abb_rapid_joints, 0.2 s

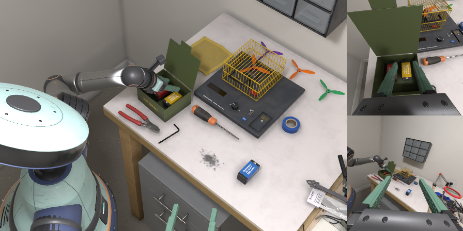R joints 37 26 9 127 -80 84 -21, 379 -113 376, 26 96 -11, 96 -24 15, 80. L joints -33 49 41 135 -149 85 50, 345 514 110, 53 44 -72, 65 -76 1, 42. Torso joints 381. Camera 312 -649 1445, 2 61 -79, 100 -4 0
T_ROB_R: MoveAbsJ [37.5,26.2,9.1,126.6,-79.9,83.8,-21.4], vmax, fine, tool0;
T_ROB_R: g_MoveTo 80.0;
T_ROB_L: MoveAbsJ [-32.9,49.3,41.1,135.3,-148.9,85.4,49.6], vmax, fine, tool0;
T_ROB_L: g_MoveTo 42.5;
Set_torso [381.0];

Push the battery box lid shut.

T_ROB_L: MoveAbsJ [-31.4,51.1,44.1,136.6,-145.5,89.5,49.3], vmax, fine, tool0;
